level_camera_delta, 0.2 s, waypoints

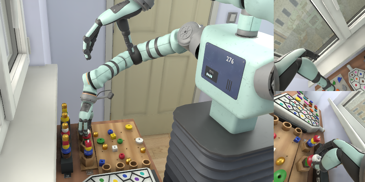R -154 600 813, 0 100 0, -25 0 -97, 19, tips 13 23 104, 21 55 105, 6 55 105. L -45 175 528, 0 100 0, 93 0 37, 81, tips 13 10 103, 18 -89 104, 3 -90 105. Base. Camera 705, 3 45 89, 100 -8 0

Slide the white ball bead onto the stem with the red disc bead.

R500501500500500500502t500499500i500501500m500501500 L500500500 B500500500
